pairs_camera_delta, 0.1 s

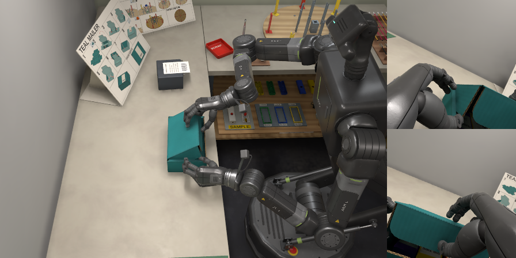R 8 -12 1392, -44 77 46, -90 -33 -29, 44, tips 17 17 124, 24 76 125, 6 76 125, -10 41 62, -21 40 56. L 1 110 1339, -52 -38 76, 86 -21 47, 44, tips 12 -15 124, 24 -74 125, 6 -74 125, -10 -40 66, -21 -39 60. Base. Camera 1922, 2 -66 -75

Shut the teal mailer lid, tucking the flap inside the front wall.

R: position x=-2 y=+1 z=+2 rotation rx=-0.2 ry=-0.3 rz=+0.1 grip=-17 thumb thumb_x=-1 thumb_y=+6 thumb_z=-1 index index_x=+0 index_y=-2 index_z=+0 middle middle_x=+0 middle_y=-2 middle_z=+0 ring ring_x=+0 ring_y=+0 ring_z=-1 little little_x=+1 little_y=-1 little_z=+0 | L: position x=+1 y=+8 z=+4 rotation rx=-0.2 ry=+0.0 rz=+0.1 grip=-1 thumb thumb_x=-2 thumb_y=-2 thumb_z=-1 index index_x=+0 index_y=+0 index_z=+0 middle middle_x=+0 middle_y=+0 middle_z=+0 ring ring_x=+0 ring_y=+0 ring_z=+0 little little_x=+0 little_y=+0 little_z=-1 | base forward=+0 left=+0 turn_left=+0.0
